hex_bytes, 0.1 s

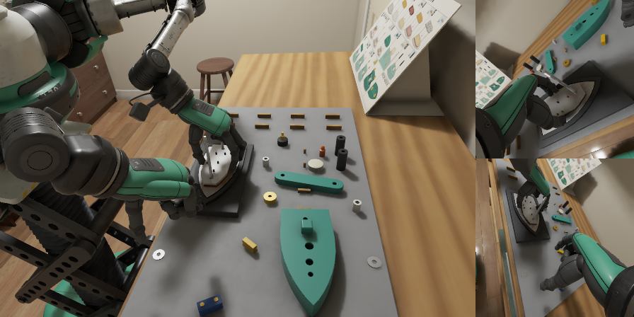R -129 342 319, 0 100 1, 81 -1 59, 56, tips 15 -4 125, 15 91 125, 6 43 74, -10 40 66, -21 39 60. L -76 395 525, 2 100 4, -98 1 19, 54, tips 15 -11 125, 24 -80 126, 6 -80 126, -10 -43 56, -22 -42 51. Base. Camera 442, -5 60 80, 100 9 0

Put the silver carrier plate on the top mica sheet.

7747F97F58018188558E280181F8028007C27FD8008008008008008008008008008008047CC8008008006837FF80F8008017E88018007E8803800800800800800800800800800
